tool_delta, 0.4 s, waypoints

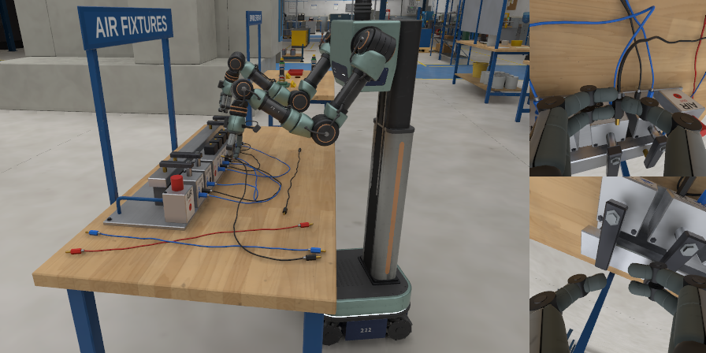R -200 403 1861, -34 92 21, 18 28 -94, 23, tips 0 -21 130, 12 19 131, -12 20 131. L -118 458 1330, -17 96 -24, -12 -26 -96, 5, tips 0 12 130, 12 -8 131, -12 -11 130. Base. Camera 584, 0 37 93, 100 1 0

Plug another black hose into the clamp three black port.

R500500500500500500500t500500500i500500500 L487465558502515503495t500476478i500520486m500522483 B500500500
